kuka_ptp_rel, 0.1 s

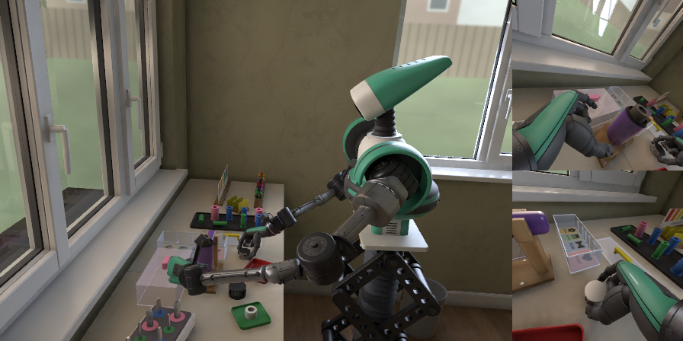R joints 14 36 -51 108 -13 -64 114, 457 -116 765, 32 37 -87, 76 -65 0, 29, tips 15 17 124, 15 77 125, 6 45 63, -10 43 56, -22 42 51. L joints 52 44 -63 58 144 -47 -23, 584 181 886, -17 -87 -47, -98 19 1, 53, tips 15 0 124, 15 -93 125, 6 -44 74, -10 -41 66, -21 -39 60. Torso joints 301. Base. Camera 274 1236 1563, 11 -94 -32, -99 -13 4

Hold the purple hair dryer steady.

R: GRIP(31.8)
R: SET_thumb({thumb_x 0.1, thumb_y -1.0, thumb_z 0.0})
R: SET_middle({middle_x 0.0, middle_y -0.5, middle_z 3.0})
R: SET_ring({ring_x 0.0, ring_y -1.1, ring_z 3.1})
R: SET_little({little_x 0.1, little_y -1.5, little_z 3.1})
L: GRIP(53.0)
